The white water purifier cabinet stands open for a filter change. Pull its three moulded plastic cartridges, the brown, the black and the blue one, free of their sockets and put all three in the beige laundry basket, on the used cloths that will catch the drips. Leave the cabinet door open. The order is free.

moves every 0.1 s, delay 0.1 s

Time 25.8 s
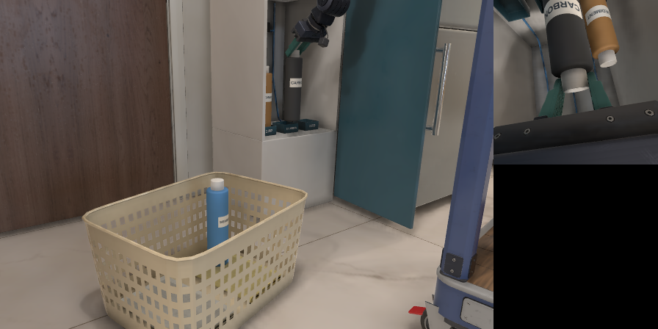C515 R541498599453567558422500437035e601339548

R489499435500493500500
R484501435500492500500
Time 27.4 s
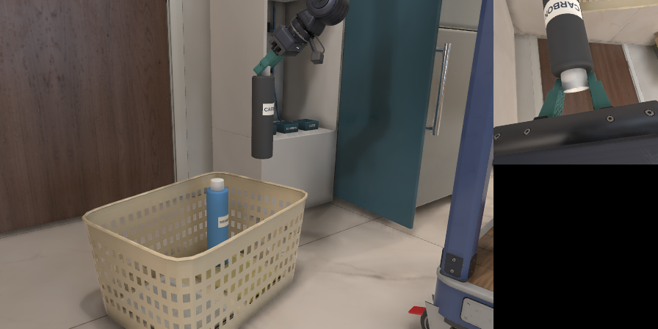C515 R508514508432567530460500408035e569353511

R483540451500492500500
R487548458500494500500
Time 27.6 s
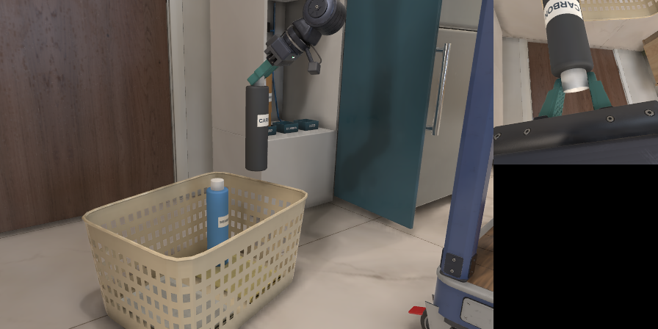C515 R505521499431567526465500406035e565360506

R491552464500495500500
R495557470500496500500e489558486
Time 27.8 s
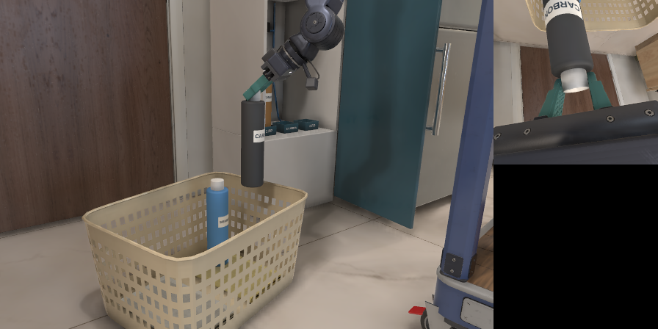C515 R503531492430567524468500405035e562370502

R498560476
R502562481
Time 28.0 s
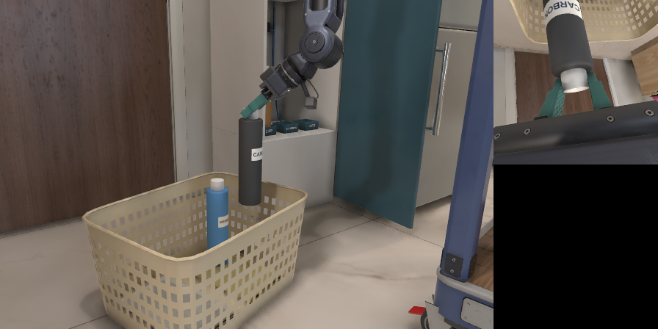C515 R502542487429567523470500405035e560381500

R503563485
R505562489
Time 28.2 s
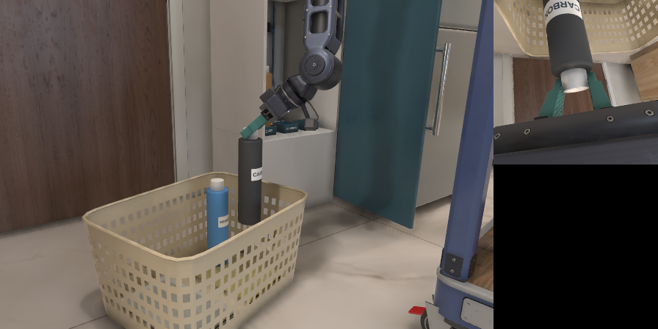C515 R502553484429567523470500405035e560392497

R505560491
R505553494
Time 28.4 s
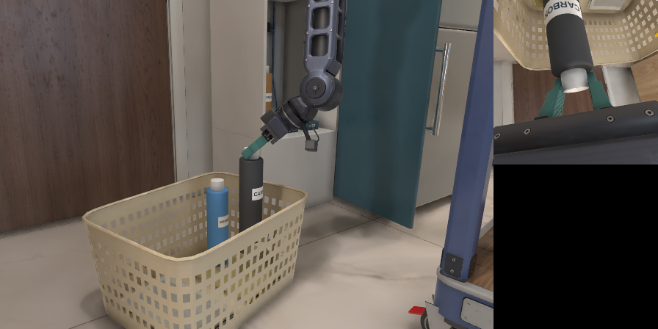C515 R503567482429567523470500405035e560404494

R504547495
R502539497
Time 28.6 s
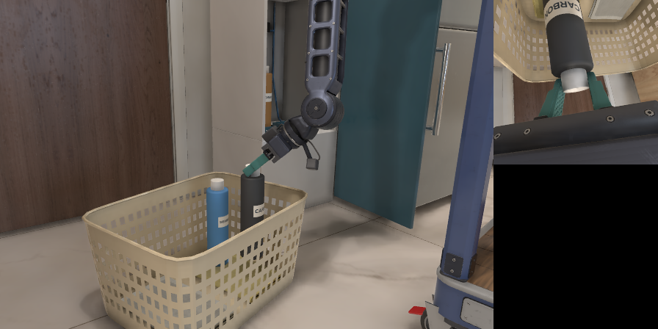C515 R504576481429567523470500405035e562413492

R502532498
R501523499
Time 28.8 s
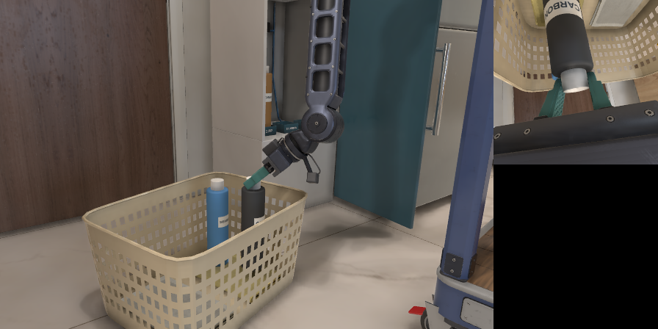C515 R504581480429567523470500405035e563419491

R501516500
R501509500
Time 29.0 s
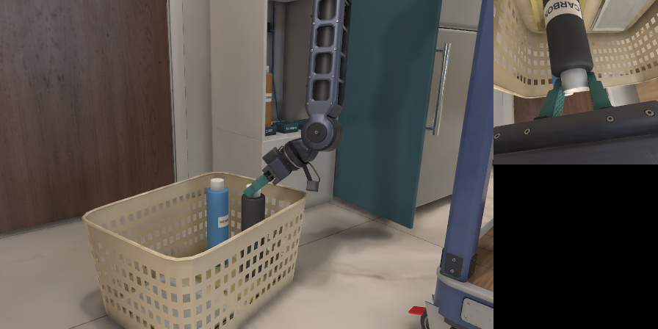C515 R504584480429567523470500405035e564423490

hold
hold
